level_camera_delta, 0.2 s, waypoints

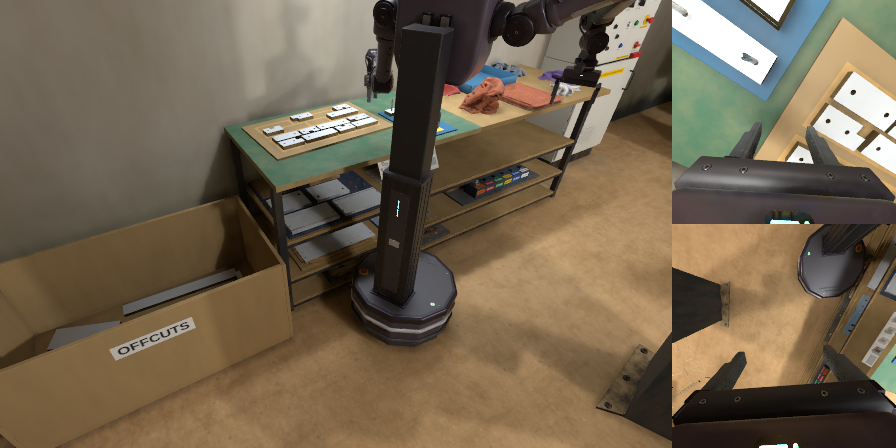R 846 498 1362, 0 100 0, -82 0 57, 110. L 190 698 2006, 0 100 -1, -51 0 -86, 63. Base. Camera 1635, 0 61 79, 100 0 0

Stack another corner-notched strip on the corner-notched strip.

R500500500500500500500 L356531506500577501500 B501500500
